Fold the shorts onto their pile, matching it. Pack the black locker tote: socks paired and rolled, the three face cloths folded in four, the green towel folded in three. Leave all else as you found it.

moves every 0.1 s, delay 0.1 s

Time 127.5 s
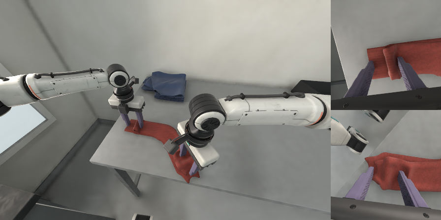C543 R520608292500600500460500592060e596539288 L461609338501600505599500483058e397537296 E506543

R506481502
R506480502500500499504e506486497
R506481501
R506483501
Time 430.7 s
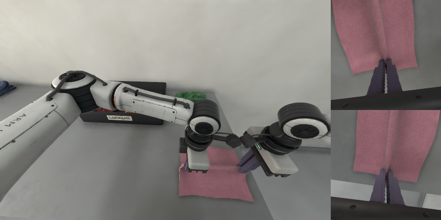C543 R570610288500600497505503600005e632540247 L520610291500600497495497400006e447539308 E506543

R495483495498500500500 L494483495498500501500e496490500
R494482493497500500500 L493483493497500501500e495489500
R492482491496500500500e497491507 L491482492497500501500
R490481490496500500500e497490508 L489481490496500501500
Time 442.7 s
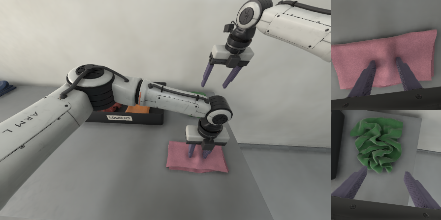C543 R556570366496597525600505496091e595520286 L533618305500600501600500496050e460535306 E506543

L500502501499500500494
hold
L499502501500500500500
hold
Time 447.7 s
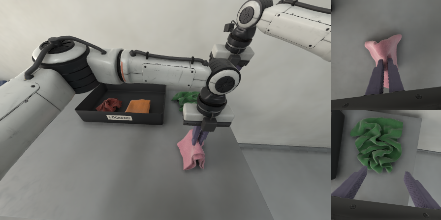C543 R556569366496597525600505496091e595519286 L527593307500600500600500495010e452522305 E506543

L487477504
L487479504
L488481504
L490484503
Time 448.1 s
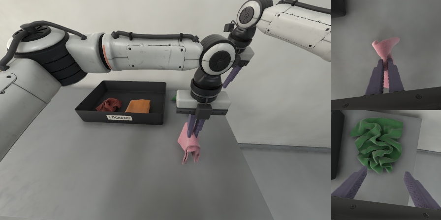C543 R556569366496597525600505496091e595519286 L522585309500600500600500495010e448519305 E506543

L493488503
L495492502
L497495501
hold
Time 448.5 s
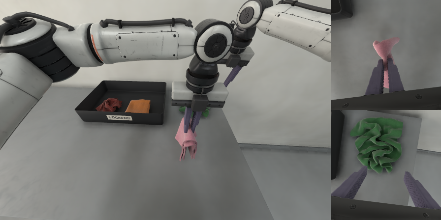C543 R556570366496597525600505496091e595519286 L519580310500600500600500495010e445516305 E506543

hold
hold
hold
hold
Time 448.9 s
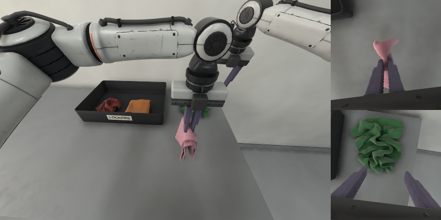C543 R556570366496597525600505496091e595519286 L519579310500600500600500495010e445516305 E506543

hold
hold
hold
hold
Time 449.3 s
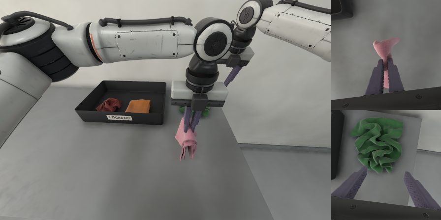C543 R556570366496597525600505496091e595519286 L519579310500600500600500495010e445516305 E506543

hold
hold
hold
hold
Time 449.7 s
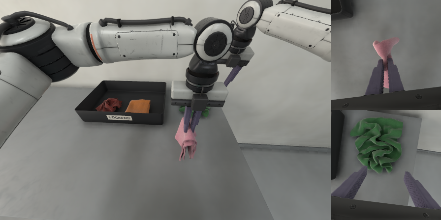C543 R556570366496597525600505496091e595519286 L519579310500600500600500495010e445516305 E506543

hold
hold
hold
hold
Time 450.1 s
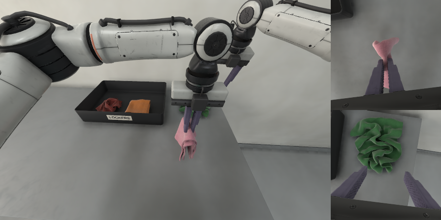C543 R556570366496597525600505496091e595519286 L519579310500600500600500495010e445516305 E506543

hold
hold
hold
L497495502
L495489505e495492498
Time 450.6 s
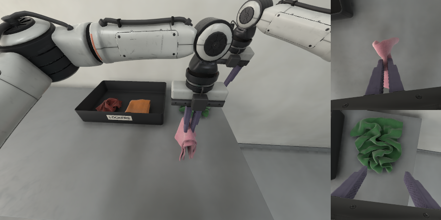C543 R556570366496597525600505496091e595519286 L519579310500600500600500495010e444516305 E506543

L492483509501500500500
L489478512502500500500
L486475514502500500500
L485476516502500500500
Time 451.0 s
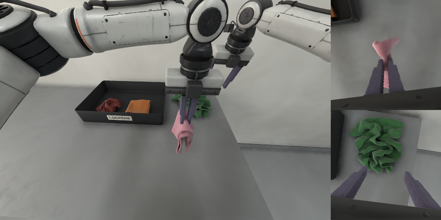C543 R556570366496597525600505496091e595519286 L514570315501600503600499495010e440511303 E506543

L485481518502500501500
L485486519502499501500
L484493520503499500500
L483497523503500500500
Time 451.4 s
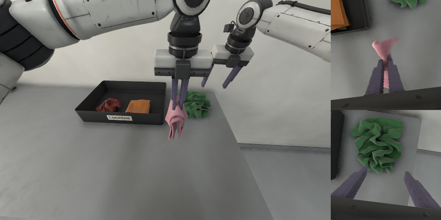C543 R556570366496597525600505496091e595519286 L508563322501600505600500496010e437510303 E506543

L482499526503500500500
L481500530504500500500e488500499
L480500533504500500500e488500498
L479499535504500500500
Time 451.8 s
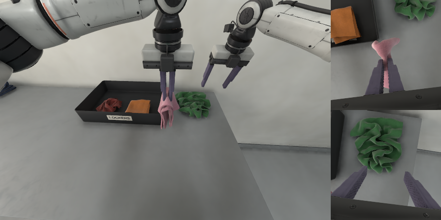C543 R556570366496597525600505496091e595519286 L500563334501599510600500495010e431510302 E506543

L479499536504500500500
L480499536504500500500
L481499535504500501500
L483500533504500501500
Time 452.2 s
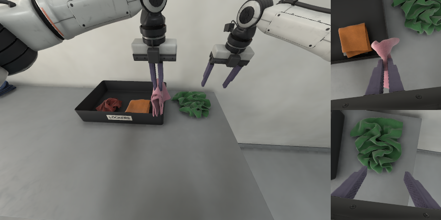C543 R556569366496597525600505496091e595519286 L490562352501599515600500495010e427512303 E506543

L486500531504500500500
L488500528503500500500
L492500523502500500500e504499500
L495500518
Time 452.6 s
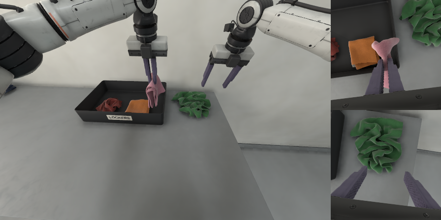C543 R556569366496597525600505496091e595519286 L485563363501598519600500495010e428514303 E506543

L498504514
L500511512499500501500
L501517510498500501500
L501522508497499500500
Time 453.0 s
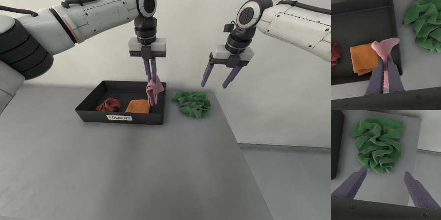C543 R556570366496597525600505496091e595519286 L484567369501599517600500495010e433516305 E506543

L500524506496500500500
L500523504496500500500
L501520502497500500500
L500517501498500501500
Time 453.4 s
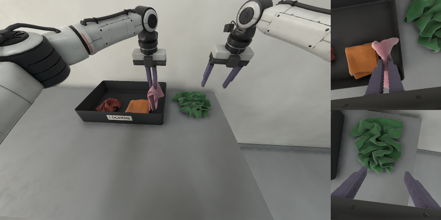C543 R556570366496597525600505496091e595519286 L484576371501599512600500495010e436521306 E506543

L499514500498500501500
L498512500498500500500
L495509500498500500500
L492506500498500499500
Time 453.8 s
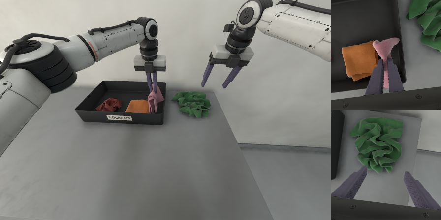C543 R556570366496597525600505496091e595519286 L483582371501600509600500495010e437524307 E506543

L488504500
L485504500499500499500
L484504501498500498500
L484505501498500497500e486501499
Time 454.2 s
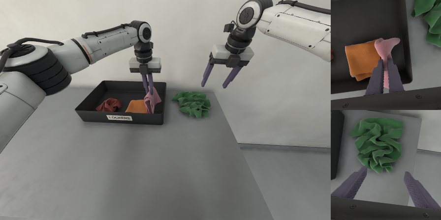C543 R556570366496597525600505496091e595519286 L477585372503600506600497495010e431526307 E506543

L485506500498500496500
L485506500498500495500
L486507500498500494500
L486508501498500493500
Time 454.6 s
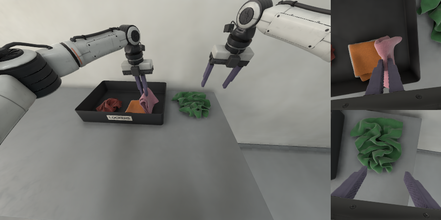C543 R556570366496597525600505496091e595519286 L470588372510599503599490495010e424528306 E506543

L486508501498500492500
L486509501499500491500
L486510500499500491500
L487511500498500491500
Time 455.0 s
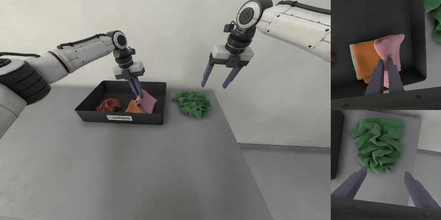C543 R556570366496597525600505496091e595519286 L464592372522598501597478495010e415533304 E506543

L487512501498500492500
L487513501498500492500
L488512500499500492500
L488511500500500492500
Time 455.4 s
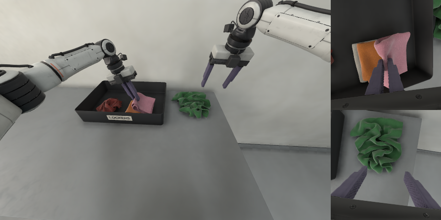C543 R556570366496597525600505496091e595519286 L458597372533594499594467496010e410538302 E506543

L489511500500500492500
L489511500499500492500
L489510501499500492500
L490510501499500493500
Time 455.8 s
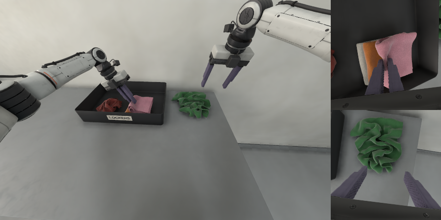C543 R556570366496597525600505496091e595519286 L453602372544590498590456496010e406543300 E506543

L491509500500500494500
L492508500500500494500
L494505500500500495500
L496504500
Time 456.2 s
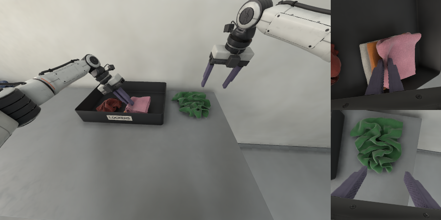C543 R556570366496597525600505496091e595519286 L450605372551586498586449496010e404546300 E506543

L498502500500500499500
hold
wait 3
L499501500500500500514
L498500500500500500516
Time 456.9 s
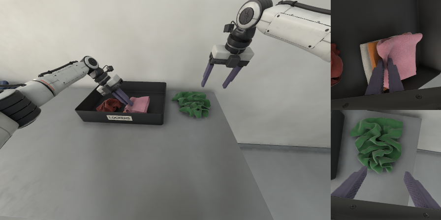C543 R556570366496597525600505496091e595519286 L449606372552585498585448496010e404547299 E506543

L498500500
L498499500500500500521
L499499500
L499498500500500500504
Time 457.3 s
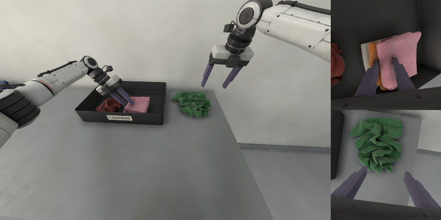C543 R556570366496597525600505496091e595519286 L448606372552585498585448496034e404547299 E506543

L499497500
L498496500
L497495500
L496494501
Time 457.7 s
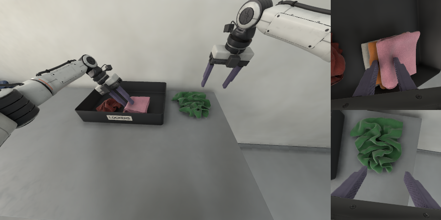C543 R556570366496597525600505496091e595519286 L447604372552585498585448496038e404546299 E506543

L495493501500500501500
L494491500500500502500
L494490499500500503500e497489499
L494488499500500504500
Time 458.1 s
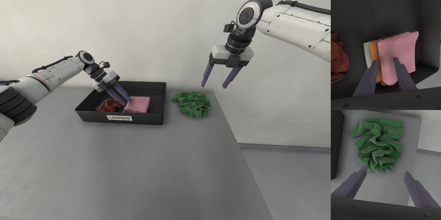C543 R556570366496597525600505496091e595519286 L445600372550587498587450496038e403543299 E506543

L495487499500500504500
L496487499500500504504
L497484499500500505500
L499481498501500506507
